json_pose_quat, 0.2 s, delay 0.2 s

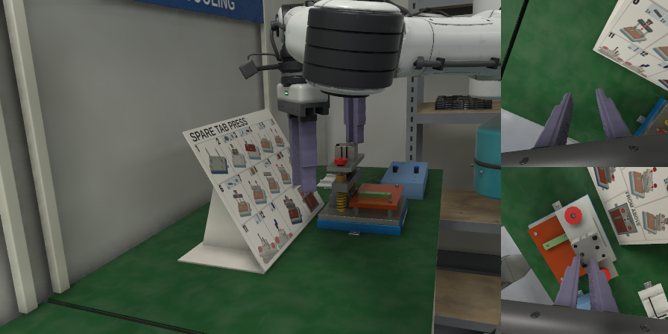R 419 -49 195, 0 0 -100, 93 -37 0, 15. L 360 300 178, 0 0 -100, 75 -67 0, 39. Base. Camera -11 934 370, 59 -78 -22, -80 -60 -6
{"right": {"position": [0.419, -0.049, 0.195], "rotation": [0.001, -0.828, -0.560, 0.000], "gripper": 0.015}, "left": {"position": [0.360, 0.300, 0.178], "rotation": [0.001, 0.913, 0.409, -0.001], "gripper": 0.039}, "base": [0.000, 0.000, 0.000]}

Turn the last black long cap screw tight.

{"right": {"rotation": [0.001, -0.510, -0.860, -0.001]}, "left": {"rotation": [0.001, 0.912, 0.410, -0.001]}}
